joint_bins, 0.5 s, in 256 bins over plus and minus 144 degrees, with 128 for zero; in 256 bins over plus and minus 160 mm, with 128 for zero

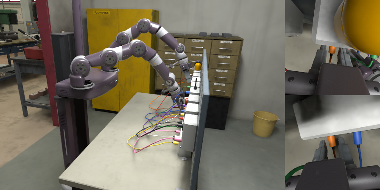R joints -27 73 -12 79 28 13 6, 601 115 57, 38 31 -87, -1 -94 -34, 27. L joints 6 41 4 82 15 31 -17, 625 220 205, 39 -9 -92, -1 -100 10, 27. Torso joints 718. Base. Camera 670 -1161 591, -24 91 -35, 96 27 2

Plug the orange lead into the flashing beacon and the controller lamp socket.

125 113 131 145 82 125 178 182 128 116 131 142 123 122 135 181 128 128 128 128
